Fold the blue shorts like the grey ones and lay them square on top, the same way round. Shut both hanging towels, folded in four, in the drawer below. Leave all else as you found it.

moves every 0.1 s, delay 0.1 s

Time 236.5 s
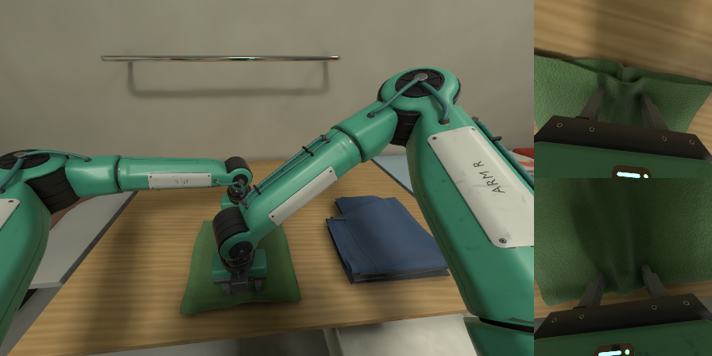C535 R483621299500600500599500510059e558520326 L477621348500600500599500511058e393549312 E494534

hold
R500502499500500500497 L500501499500500500497
hold
R501501499500500500497 L500501499500500500497
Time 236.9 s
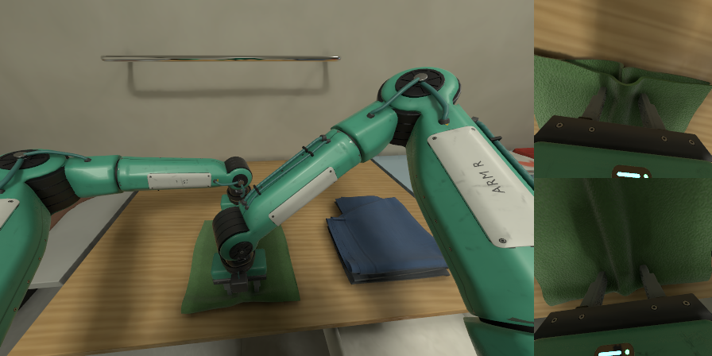C535 R483621299500600500599500510054e558520326 L477621348500600500599500510052e393549312 E494534

hold
R500502499500500500497 L500501499500500500497
hold
R501501499500500500497 L500501499500500500497
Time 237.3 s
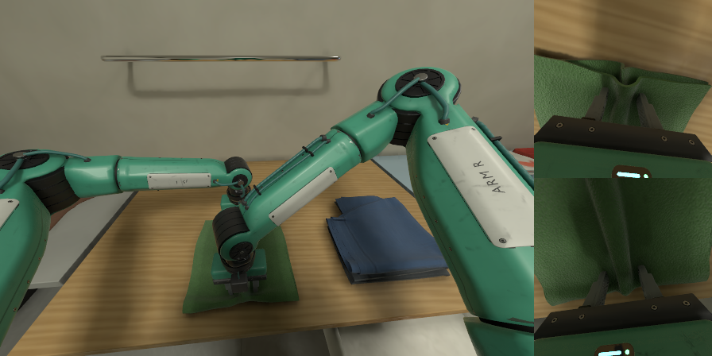C535 R483621299500600500599500510048e558520326 L477621348500600500599500510047e393549312 E494534

hold
R500502499500500500497 L500501500499500501497
hold
R501501499499500500497 L500501499500500500497
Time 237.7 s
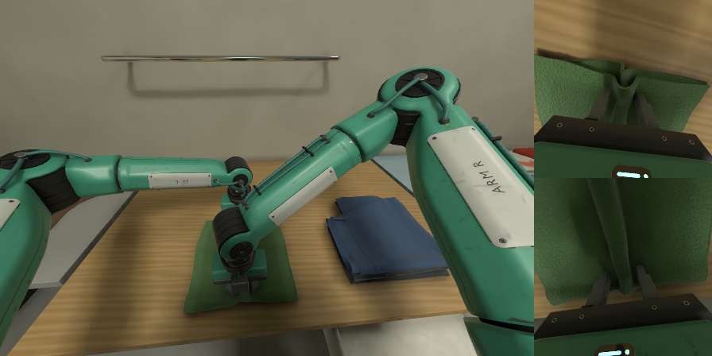C535 R483621299500600501599500510043e558520326 L477621348500600500599500510041e394549312 E494534

hold
R500502499500500500497 L500501499500500500497
hold
R501501499500500500497 L500501499500500500497
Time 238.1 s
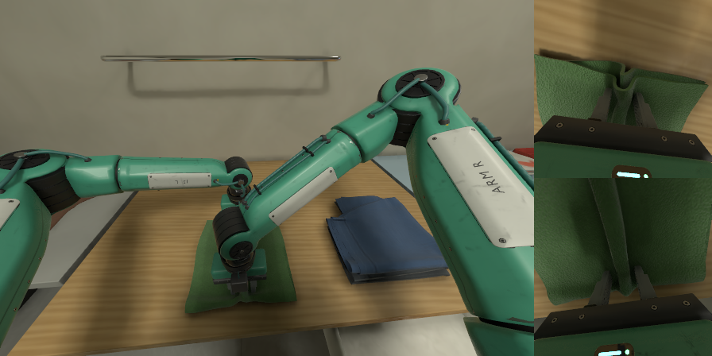C535 R483621299500600500599500510038e558520326 L477621348500600500599500510036e393549312 E494534

hold
R500502499500500500497 L500501499500500500497
hold
R501501499500500500497 L500501499500500500497
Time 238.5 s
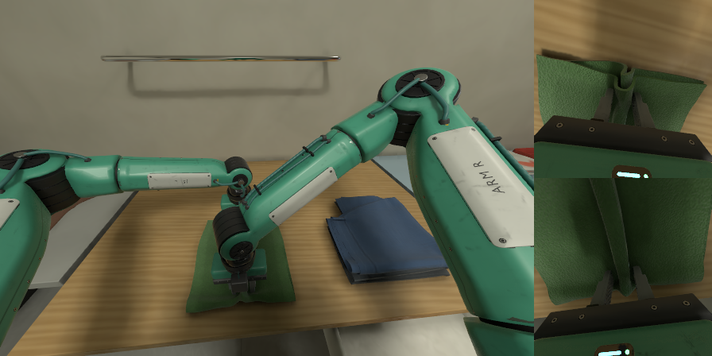C535 R483621299500600500599500510033e558520326 L477621348500600500599500510031e393549312 E494534

hold
R500502499500500500497 L500501499500500500497
hold
R501501499500500500497 L500501499500500500497
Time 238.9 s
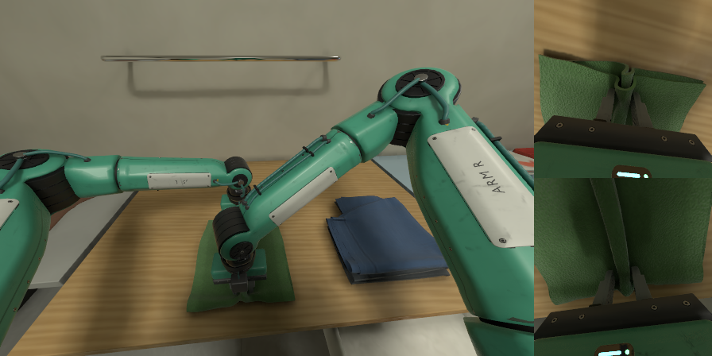C535 R483621299500600500599500510028e558520326 L477621348500600500599500510026e393549312 E494534

hold
R501502499500500500497 L500501500499500501497
hold
R501501499500500500497 L500502499500500500497
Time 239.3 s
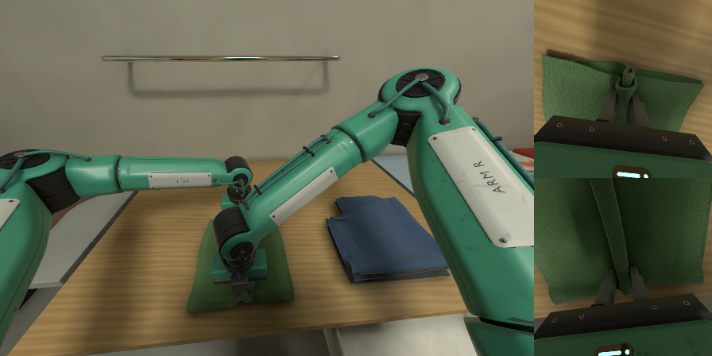C535 R483621299500600500599500510024e559520326 L477621348500600499599500510022e394549312 E494534

hold
R500502499499500500497 L500502499500500500497
hold
R501501499500500500497 L500502500500500500497
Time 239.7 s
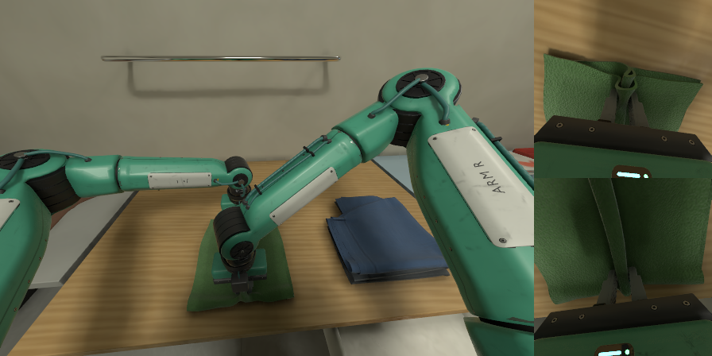C535 R483621299500600500599500510020e559520326 L477621348500600500599500510018e393549312 E494534

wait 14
R500502499
hold
hold
hold
hold
hold
hold
R501501499500500499497 L499501500501500501497
R501500499
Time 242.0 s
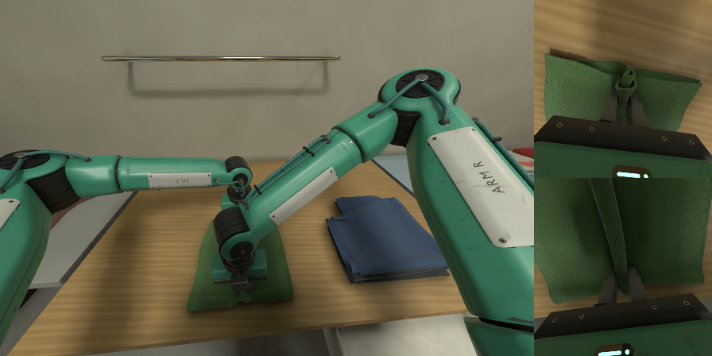C535 R483621299500600500599500510018e558520326 L477621348500600500599500510016e393549312 E494534

R501500499500500500497 L500501499500500500497
R501500499500500500497 L500500499
L500500500500499500497
R500500499500500500497
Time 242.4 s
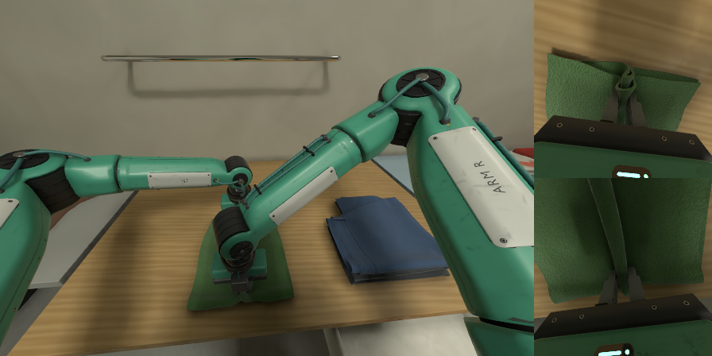C535 R483621299500600500599500510016e559520326 L477621348500600500599500510014e393549312 E494534

R500500499500500500497 L500501500500500500497
R501500499500500500497 L500501500501500500497
R501500499500500500497 L500500499501500500497
R501500499500500500497 L500501499500500501497
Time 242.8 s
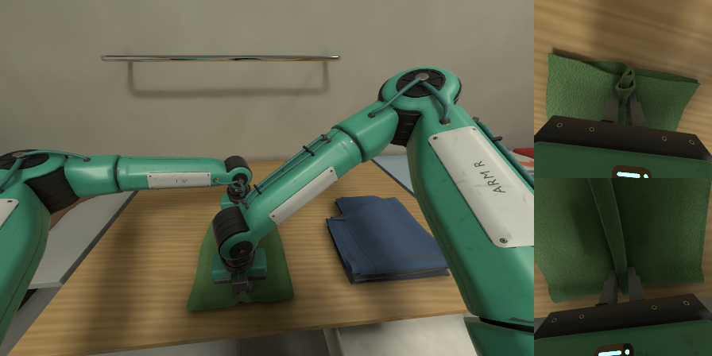C535 R483621299500600500599500510016e559520326 L477621348501600500599499510013e393549312 E494534

R501500499500500500497 L500501500500500501497
R500499499500500500497 L500499500500500500497
R500493499499500500497 L500493500500500500497
R500485499500500500497 L501485500501500500497
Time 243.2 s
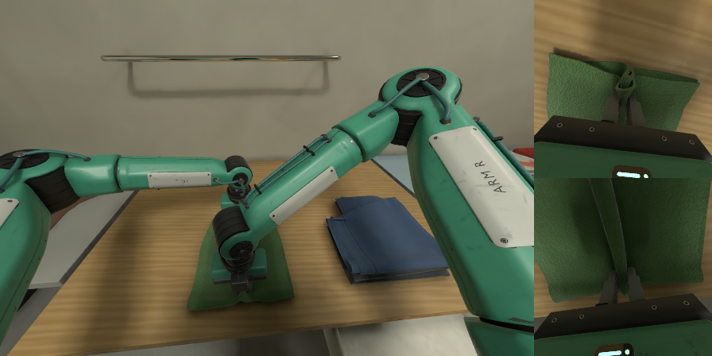C535 R483620299500600500599500510016e559519325 L477620348500600499599500510013e393548312 E494534

R500475499500500500497 L502475499501500500497
R500468498500500500497e510485491 L501468499e501482497
R500466499500500500497e511484490 L501465499500500500497
R500466500500499500497 L501465500500499500500
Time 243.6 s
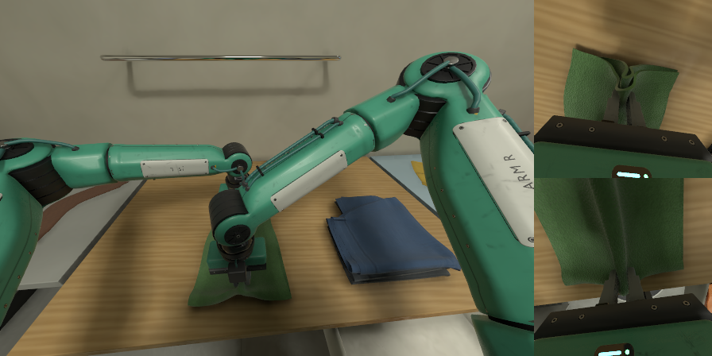C535 R483607299500600500599500510015e564513322 L478607348500600500599500510012e393541310 E494534

R502467501500496500497 L499467501500496500500
R504467503500493500497 L498467502500493500500
R508467506500491500497 L496467504500491500500
R513468509500489500497 L495467506500489500500
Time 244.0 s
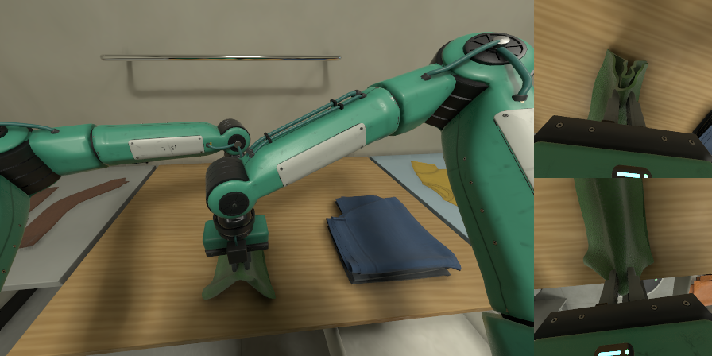C535 R485593300500600500598500520015e571509319 L477592349500600500598500519012e393534308 E494534

R516471512500489500497e525498494 L494470507500489500500
R516475514500489500497 L493474507500488501500
R516480514501487499497 L492480505500487501500
R516485514501485499497 L492485503500485500500
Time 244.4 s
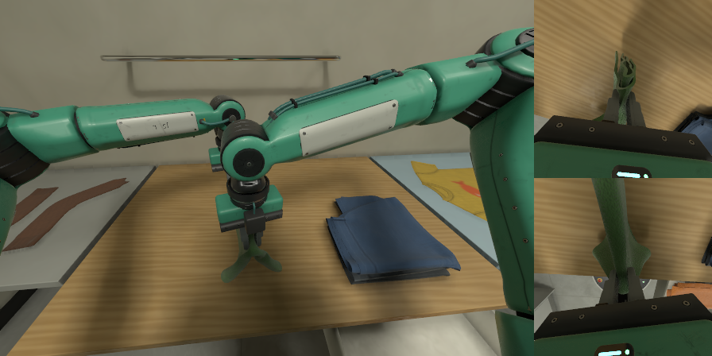C535 R492582306500600500593500537015e582509317 L473581352500600500593500537012e393529306 E494534

R516489514500484500497 L492489502500484500500e497491495
R516491516500484500497 L491491502500483500500
R516492517500483500497 L492491501500483500500
R516492517500483500497 L492492500500483500497
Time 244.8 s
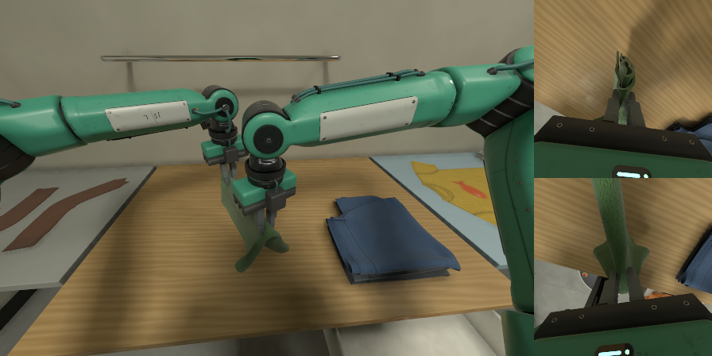C535 R498578314500600500581500559015e591514317 L470577353500600500581500559011e391526303 E494534

R515492517501484500497 L492492499501483501500
R513492517501484500497 L492491498501484501500
R512491517500483499497 L493490497500484500500
R512491517500483499497e509507499 L493491496500483500500
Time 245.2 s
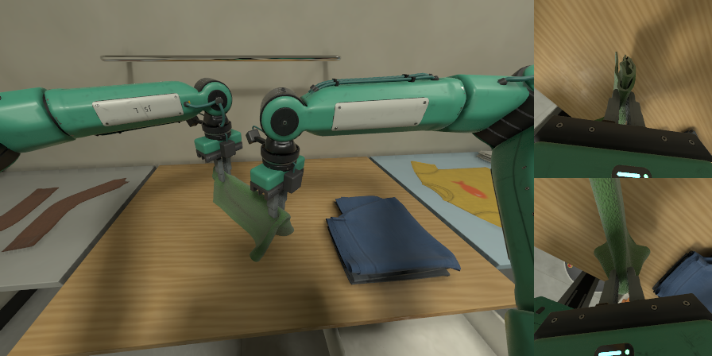C535 R504574322500600500563500578015e597519317 L466574353500600500563500577011e389523301 E494534

R511491517501484500497e509507499 L494491494500483500500
R511491517501484500497e507507500 L495491492500483500500
R510492517500483500497e505507501 L495492491500483500500
R507494517500483500497 L496493491500483500500
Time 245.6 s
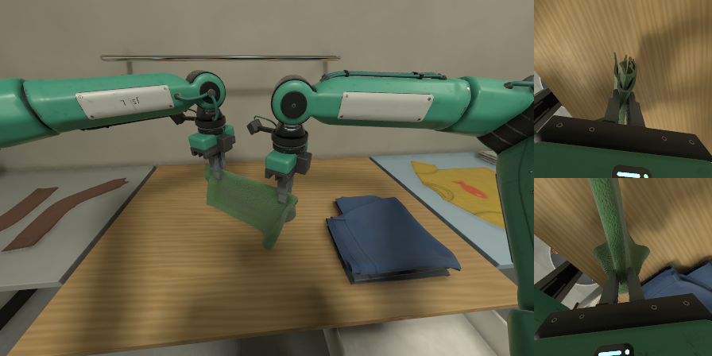C535 R509570330500600500541500591015e601521316 L464570350500600500541500591011e387520298 E494534

R505496516501483500497 L496494490500483500500e497491493
R504497515501484500497 L497496490500484501500
R504496514500484499497 L498497488500484500500
R503497515500483500497 L499497487500483500500
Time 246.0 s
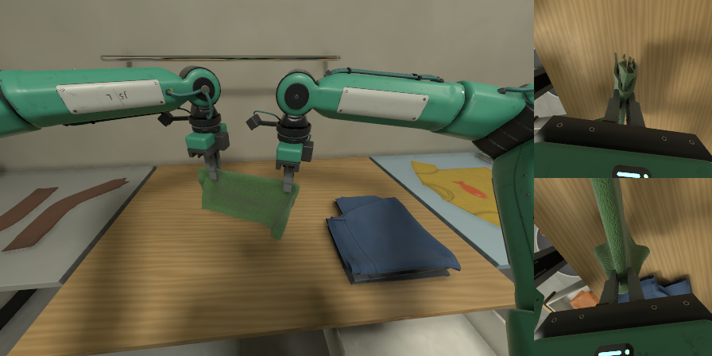C535 R511569337500600500517500598015e601524318 L463569346500600500518500598011e385517295 E494534

R502498515501483500497 L498497486500483500500
R502498513501484500497 L499498485500484500500
R500498510500487500497 L500498487500487500500
R500499507500491500497 L500498491500490500500
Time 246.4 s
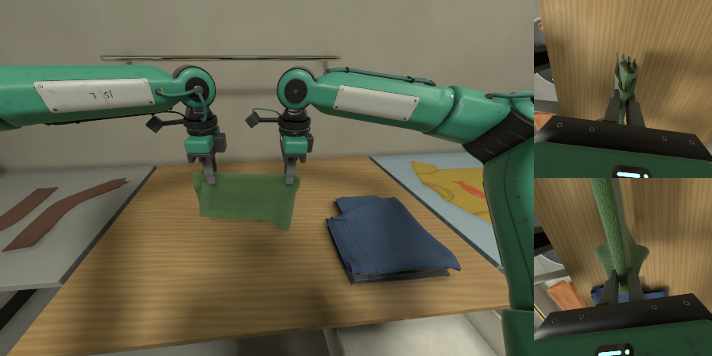C535 R512569343500600500494500600014e600527319 L463568340500600500494500600011e383514292 E494534

R500499503501496500497 L500499495
R500499500501499500497
R500499499500500500497
R501499499500500500497
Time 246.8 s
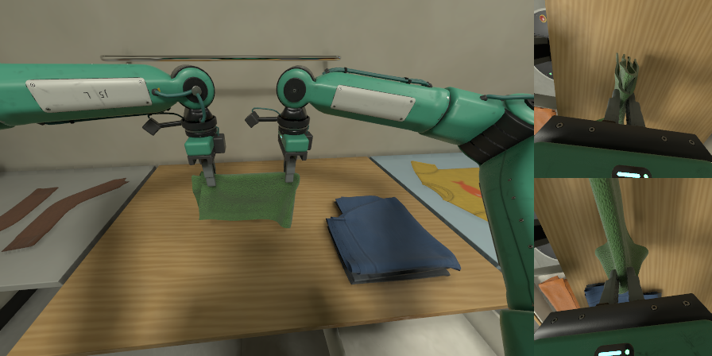C535 R512568344500600500490500599014e600528320 L463568339500600500490500600011e383514291 E494534

R501499499500500499497
R500499499500500499497 L500499499500499501500
R500499499500500500497 B498499500
R500500499500500500497 B491496500
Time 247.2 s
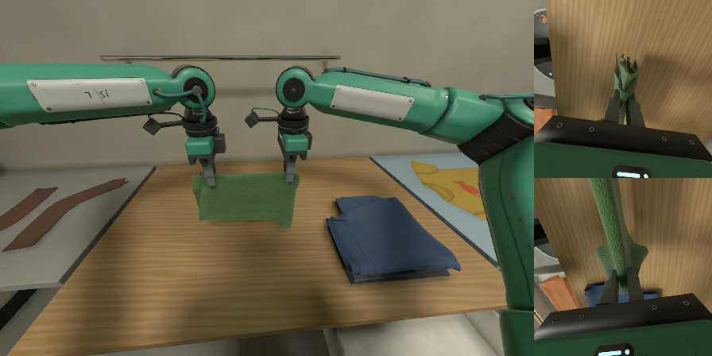C535 R512569344500600500490500599014e600528320 L463568339500600500489500599011e383513291 E494534

R501499498500500500497 B479490500
R502498496501500500497 B467484499
R503497495501500501497 L502496495501500500500 B457480499
B450477499
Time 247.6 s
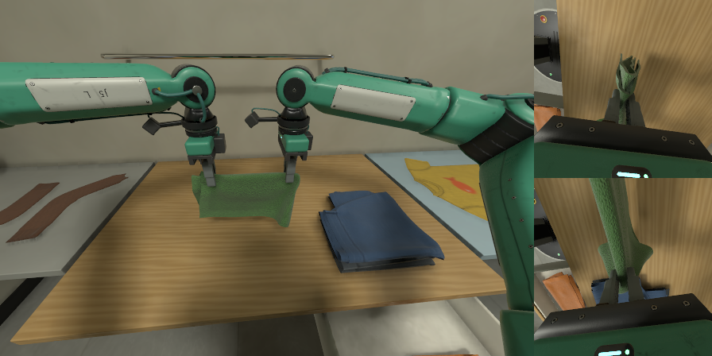C535 R512568344500600500490500599014e601528319 L463568338500600500490500599011e383513290 E494534

B446475499
B445475499
L500500500 B447476499
B452478498
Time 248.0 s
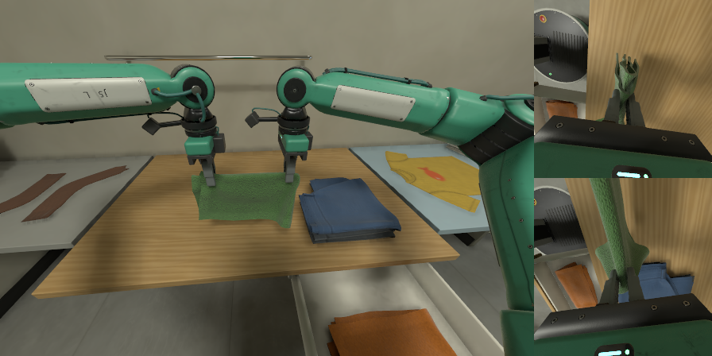C535 R511569344499600500490500599014e600528320 L463568339500600500490500599011e382514291 E494534

B460481499
B470486499
R499500501 B482492500
R498500501500500499500 B493496500
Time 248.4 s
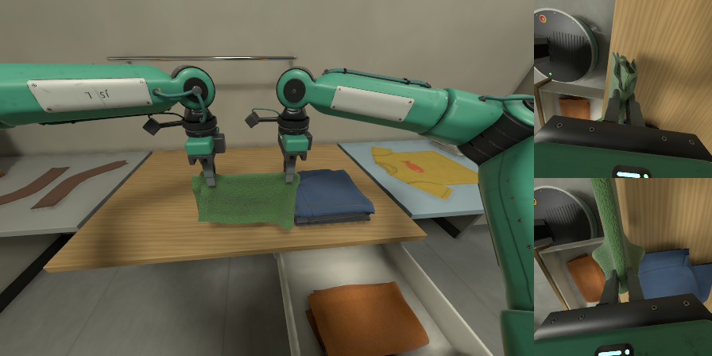C534 R511569345499600500490500599014e599528321 L462568340500600500490500599011e382514292 E494534

B497493500
B494484500
B488473500
R506496495 B484464500
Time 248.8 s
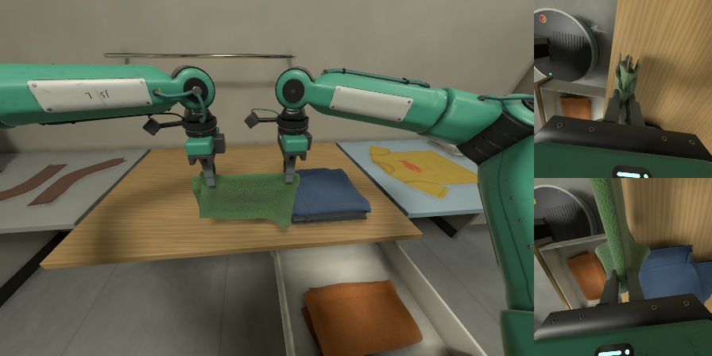C535 R512569344501600500490500599014e601528319 L463569339501600500490500599011e384514290 E494534

B480456500
B478449500
B476444500
B474442500
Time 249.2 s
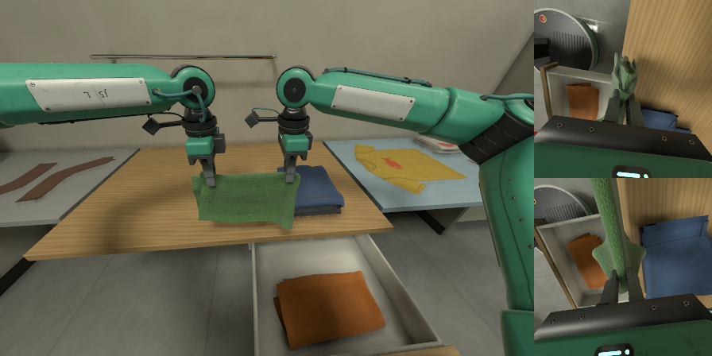C535 R512568344500600500490500599014e601528320 L463568339500600500490500599011e383514291 E494534

B473441500
B474441500
B476443500
B477448500
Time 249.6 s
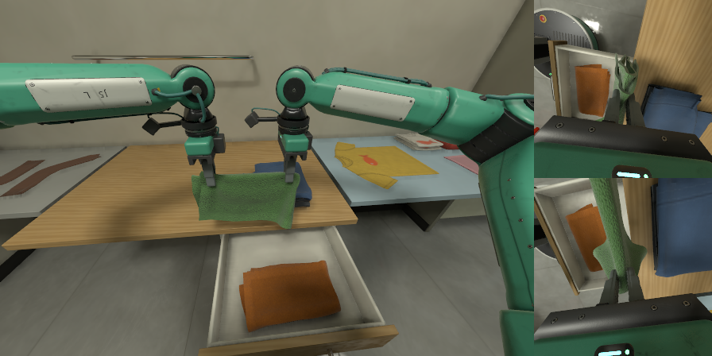C535 R511568344500600500490500599014e600528320 L462568339500600500490500599011e382514291 E494534

B480454500
B483462500
R498499499 B487471500
B491480500
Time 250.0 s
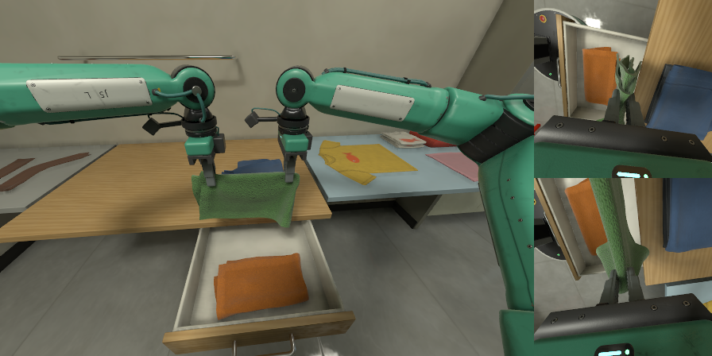C535 R511569344500600500490500599014e599528320 L462568339500600500490500599011e382514291 E494534

B496490500
hold
hold
hold
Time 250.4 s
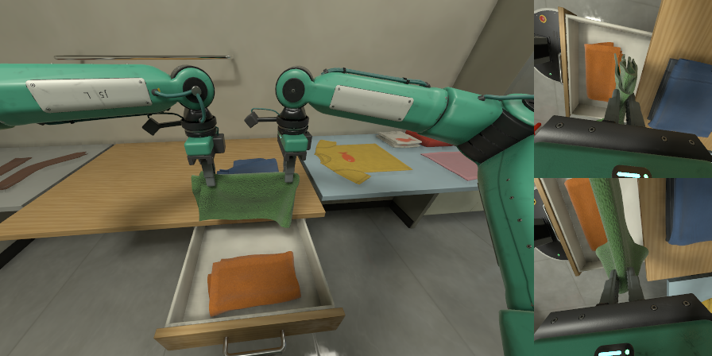C535 R511569344500600500490500599014e600528320 L462568339500600500490500599011e383514291 E494534

hold
hold
R500499499 E503508
E510529
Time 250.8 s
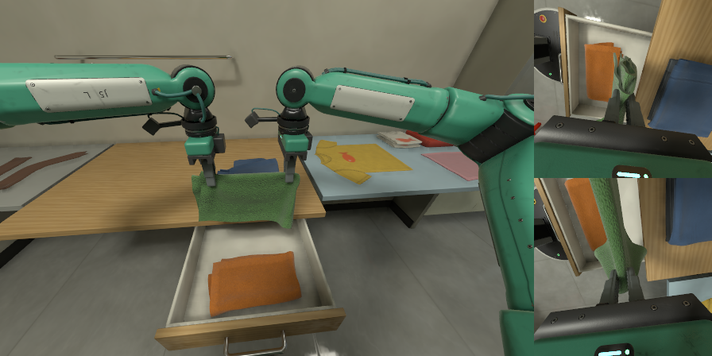C535 R512568344500600500490500599014e600528320 L463568339500600500490500599011e383513291 E494535

E518554
E522567
E519557
hold
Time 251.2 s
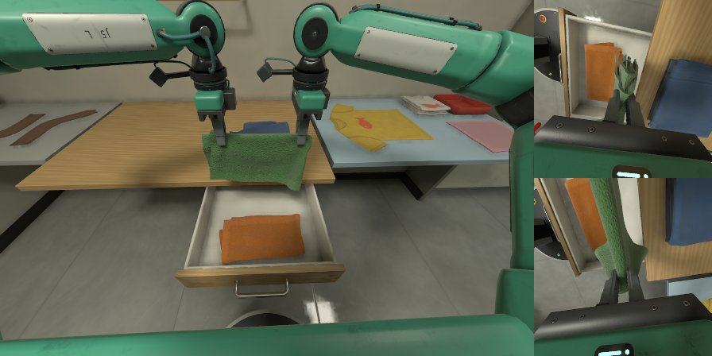C549 R521563345500600500498500600014e607522314 L472562344500600500498500600011e388508303 E499549

hold
hold
hold
hold
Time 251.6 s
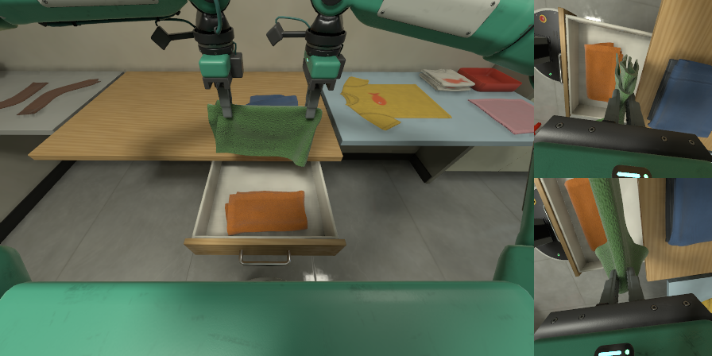C552 R523562345500600500500500600014e609521312 L474561345500600500500500600011e390507305 E500552

hold
hold
hold
hold
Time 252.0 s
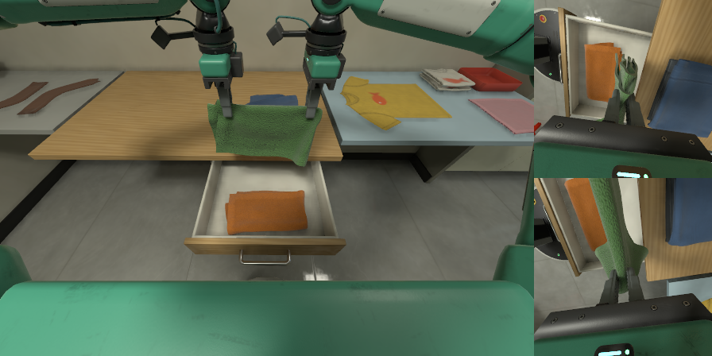C552 R523562345500600500500500600014e609521312 L474561345500600500500500600011e390507305 E500552

hold
hold
hold
hold
